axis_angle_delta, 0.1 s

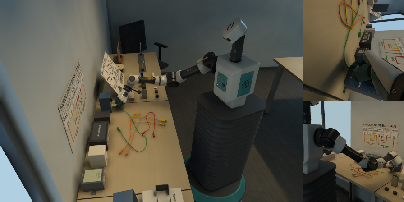R 626 -485 33, 66 -23 -71, 33 95 0, 0, tips 18 37 124, 19 53 126, 7 45 63, -10 42 56, -22 42 51. Base. Camera 935 886 1048, -33 -75 -58, -91 41 -1

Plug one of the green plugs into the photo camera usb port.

position: 0.3 -0.2 0.2; rotation: -0.44 -0.88 -0.18 0.7; gripper: 0.0; thumb: -0.1 1.5 -0.6; index: 0.0 -1.7 -0.7; middle: 0.0 0.0 0.0; ring: 0.0 0.0 0.0; little: 0.1 -0.1 0.1
base: 0.0 0.0 0.0
